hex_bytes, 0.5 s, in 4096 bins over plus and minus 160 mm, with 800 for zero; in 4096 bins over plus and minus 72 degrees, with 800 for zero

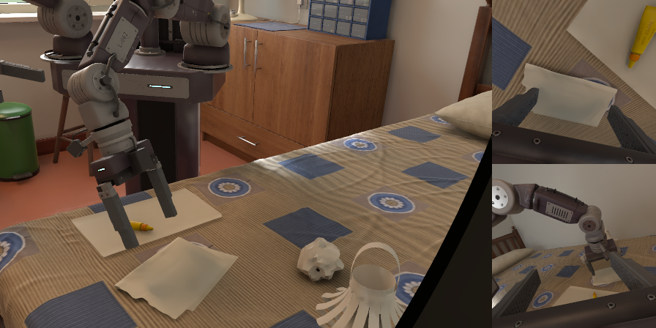R -435 235 902, 96 7 -27, -27 11 -96, 110. L -151 437 731, 37 91 -17, 41 0 91, 110. Camera 1112, 2 39 92, 100 -4 0

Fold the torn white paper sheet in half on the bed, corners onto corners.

8007FF80180080080000078DA32526800800800000
